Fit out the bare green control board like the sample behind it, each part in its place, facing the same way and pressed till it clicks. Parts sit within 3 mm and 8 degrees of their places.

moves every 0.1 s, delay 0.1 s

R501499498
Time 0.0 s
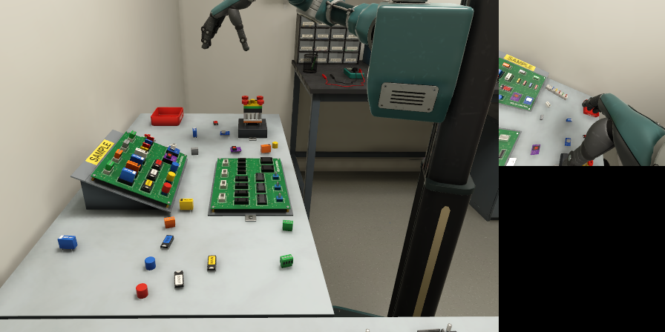C526 R484540519499600500405500531096t515488623i521606624m504606625r487607622l472604602e553517576

R501497498
R501491499e501493501
R501484499e501485501
R501477498e502477501
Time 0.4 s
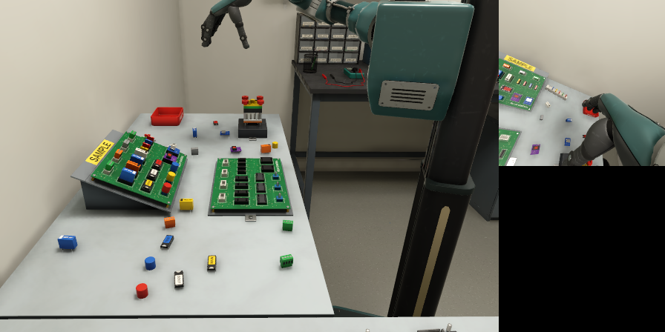C526 R484538519500600500405500531096t515488623i521606624m504606625r487607622l472604602e553516576

R501472498e501476500
R500472499e500477500
R500474499e500478500
R501479498e501479501
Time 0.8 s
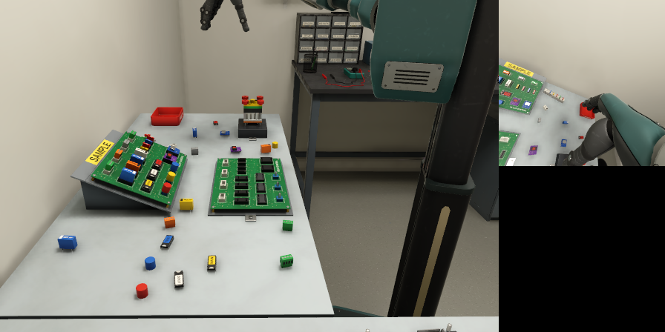C526 R484527519499600500405500531096t515488623i521606624m504606625r487607622l472604602e553506575

R501479498e501478501
R501477498e501477501
R501476498e501477501
R501479498e502479501
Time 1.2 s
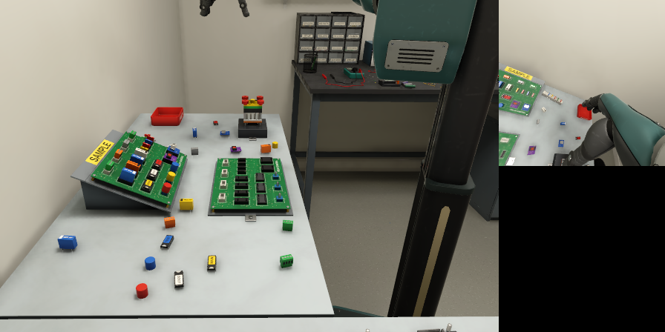C526 R484518519500600500405500531096t515488623i521606624m504606625r487607622l472604602e553497575

R501486498e502484502
R501494499
hold
hold
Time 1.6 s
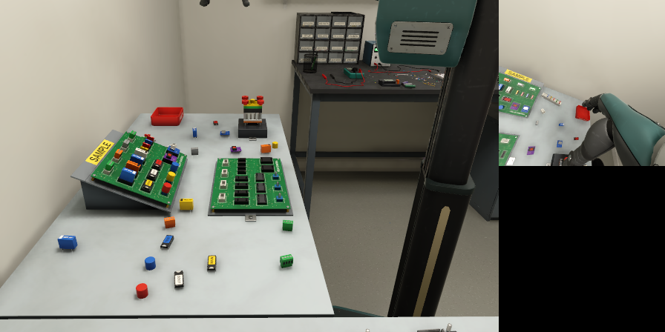C526 R484513519500600500405500531096t515488623i521606624m504606625r487607622l472604602e553489576

hold
hold
B500500501
B500499506
B499498515
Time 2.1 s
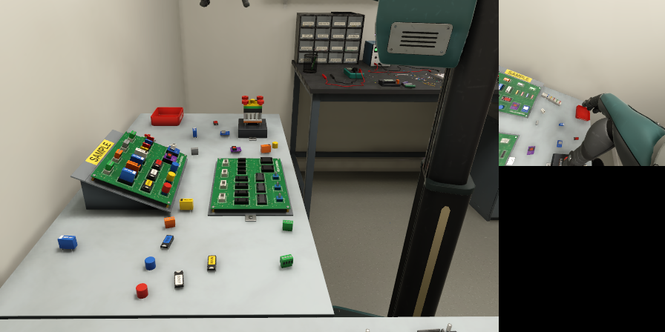C526 R484513518500600500405500531096t515488623i521606624m504606625r487607622l472604602e553490576

B499497526
B498495537
B498494546
B498493554
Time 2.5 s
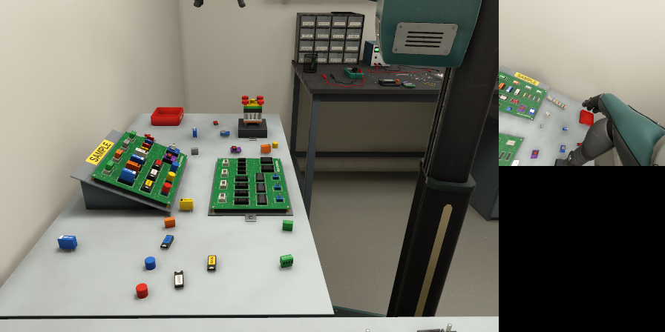C526 R480513511500600500403500523096t515488623i521606624m504606625r487607622l472604602e546490574

B498492561
B497491568
B497491574
B497490578
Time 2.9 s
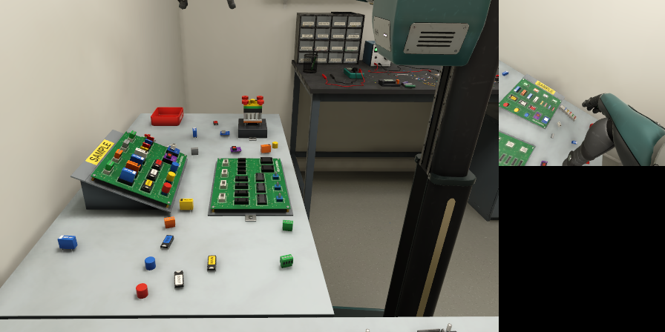C526 R474513492500600500400500505096t515488623i521606624m504606625r487607622l472604602e529490567

B497489582
B496489585
B496489586
B497489585
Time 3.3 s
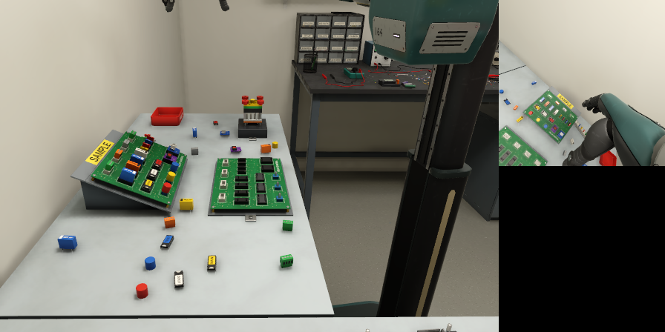C526 R472513467500600500402500482096t515488623i521606624m504606625r487607622l472604602e508490553

B497489584
B497489582
B497490578
B497491573
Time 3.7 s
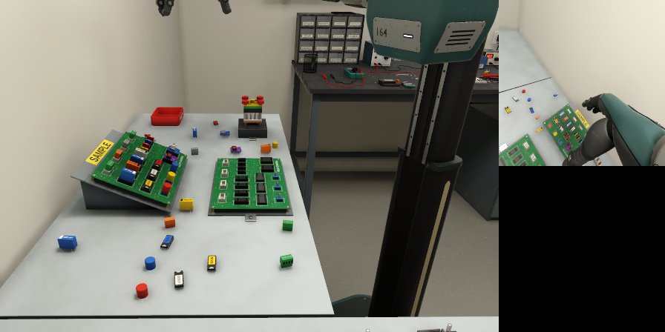C526 R475513442500600500409500459096t515488623i521606624m504606625r487607622l472604602e490490533

B497492566
B497492560
B498493552
B498494543
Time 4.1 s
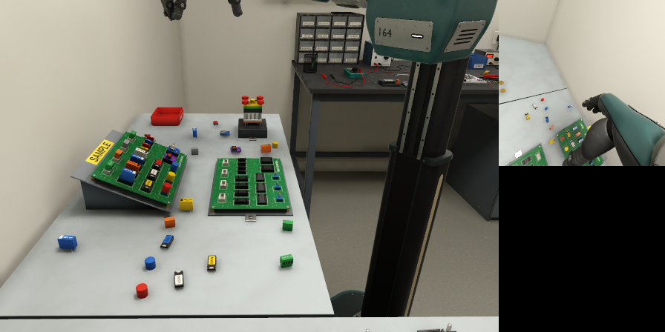C526 R482513423500600500418500443096t515488623i521606624m504606625r487607622l472604602e479490515

B499496533
B499497524
B499498514
hold
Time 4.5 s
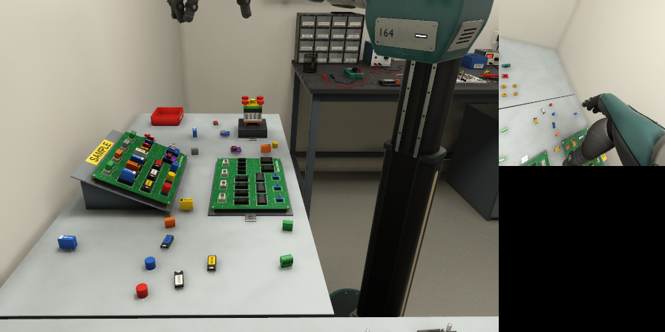C526 R487513415500600500423500436096t515488623i521606624m504606625r487607622l472604602e475490504

hold
hold
hold
hold
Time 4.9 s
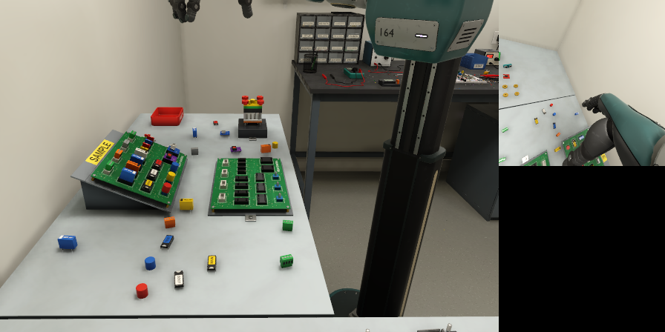C526 R487513415500600499424500435096t515488623i521606624m504606625r487607622l472604602e475490504

hold
Ri498500500m500487500r500495501
Ri496500500m500461491r500472499l501485506
Ri495500500m501444468r501441477l505454502
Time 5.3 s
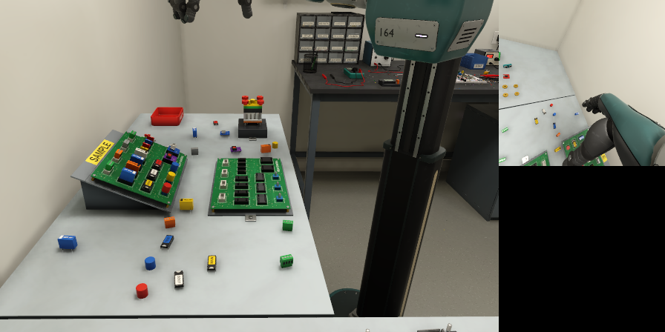C526 R487513415500600499424500435096t515488623i520606624m504597625r487602622l472604603e475490504

Rm502456454r502443452l507438477
Ri498500500m502480462r504470449l505456453
Rl502485461
Rl501500480
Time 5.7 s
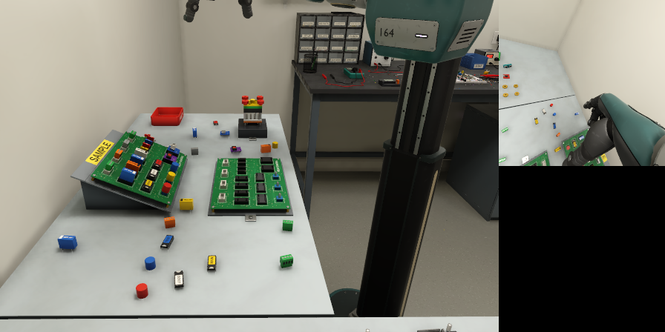C526 R487513415500600499424500435071t515488623i516605624m506544578r490540571l478537571e475490504

Rm500500498
R502501500t500504501i500496501r500500499l501500497
R502503500t500510502i500490502
R502508499500501500500t500512501i500488501
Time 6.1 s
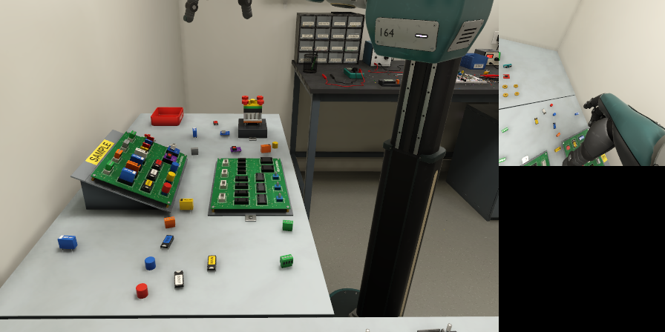C526 R487514415500600499424500435067t515490624i515602625m506544574r490540566l479539560e475490504

R502515497500502500500t500511499i500487495
R501522495500503500500t500509495i500489491
R501528493500504500500t500510489i501489484
R500533492500506500500t501512484i501489487
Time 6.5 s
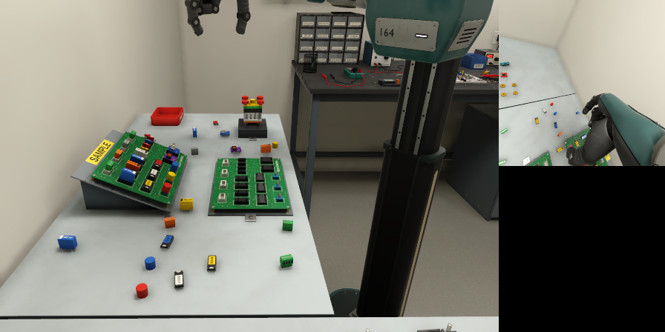C526 R487521413500600499422500438043t515506622i516584618m506544574r490540566l479539560e474492503

R500537490500508501500t501510487i501490492
R500542488500509501500t501512493i501490498
R500546486500510500500t500510498i500495500e499518484
R499548485500510500500t500504499i500497500
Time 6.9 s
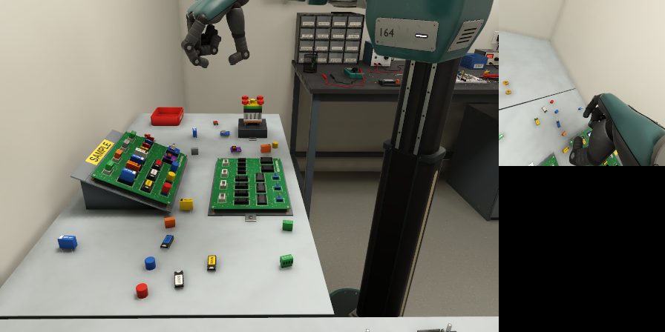C526 R486537409500600500415500447021t517521607i517570608m506544574r490540566l479539560e474499498

R499550486500510500500
R500552486500510500500t500499500i500499500
R500553486500511501500t500502500
R500553485500511501500t500502499i501496499e506526478
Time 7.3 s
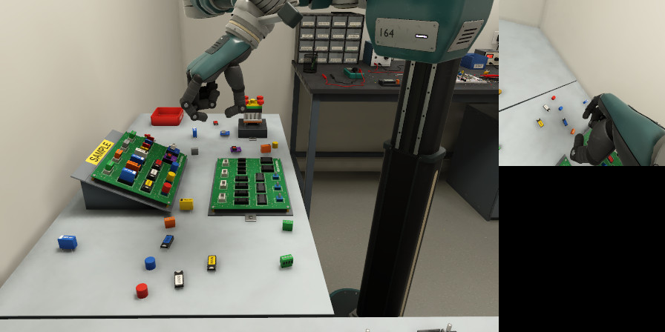C526 R485558403500600500408500460018t517523607i517569608m506544574r490540566l479539560e474509490

R500553486500510500500t501500500i500499500e507524480
R499551486500510500500t501501500i500501500e509525479
R499550486500510501500e511527478
R499548486500510501500t500501500i500501500e512527479
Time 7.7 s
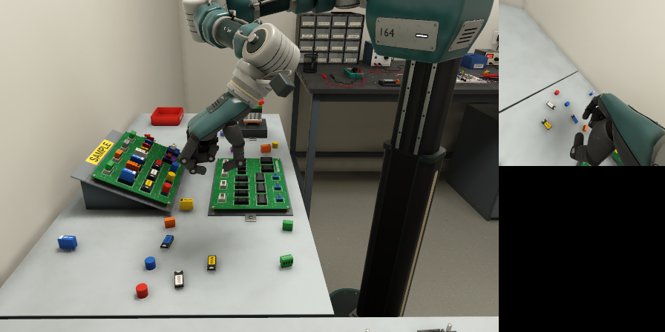C526 R484580397500600501403500474016t518525606i517568607m506544574r490540566l479539560e477520481

R500545486499510500500e513525480
R500541488499509500500
R500537490500508501500
R500532492500506501500
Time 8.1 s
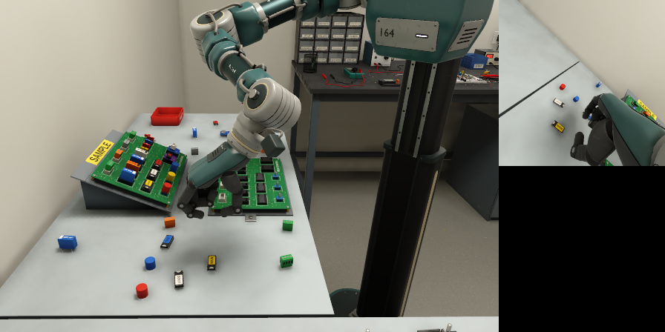C526 R483598392500600500401500487015t518526606i517568608m506544574r490540566l479539560e482530473

R500527493500504500500
R500520496500503500500
R501514498
R502508499
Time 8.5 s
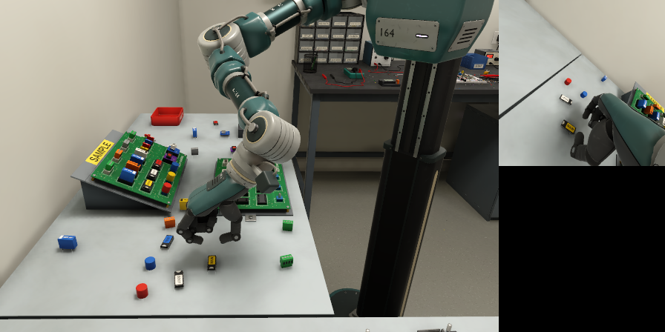C526 R482609389500600501400500493015t517526606i517568608m506544574r490540566l479539560e487537468

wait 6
R502499500
hold
hold
R501506502500501500500e500499499
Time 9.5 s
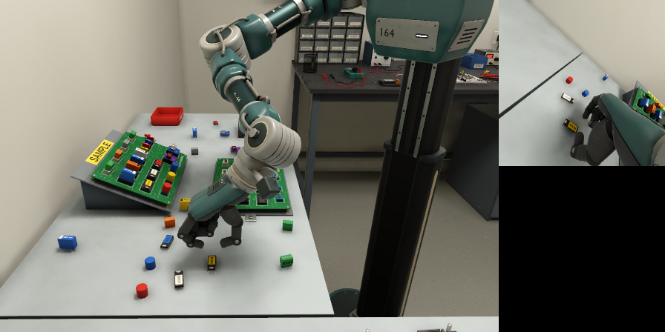C526 R483610389500600501400500493015t517526606i517568608m506544574r490540566l479539560e488538468

R500513503500502500500
R500516502
R501514501
R501512500
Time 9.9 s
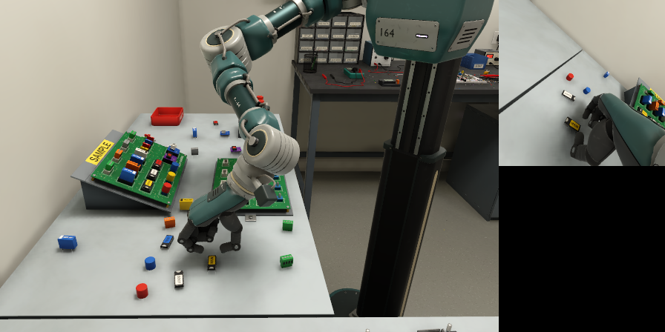C526 R482614390500600501400500495015t517526606i517568608m506544574r490540566l479539560e488539467

R501510500
R501507500
R501504500
R502502500
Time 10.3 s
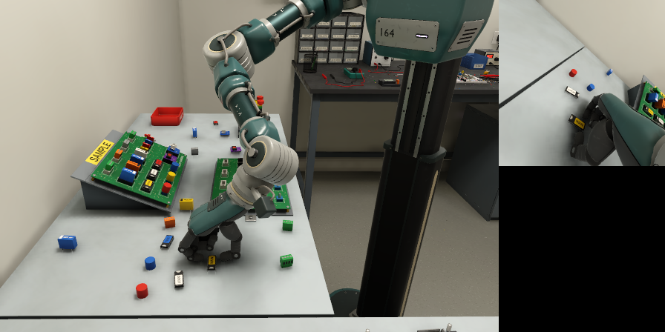C526 R482619390500600501400500495015t517526606i517568608m506544574r490540566l479539560e490541467

hold
R502501500
hold
Ri500500501
R502498500
R502495500
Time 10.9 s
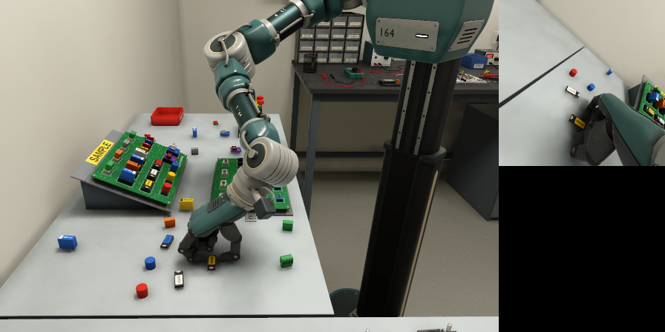C526 R482619390500600500400500495015t517526606i517568607m506544574r490540566l479539560e490541467

Ri499500501
hold
hold
Rt500503500i501497499
R501499500t500505500i501494499
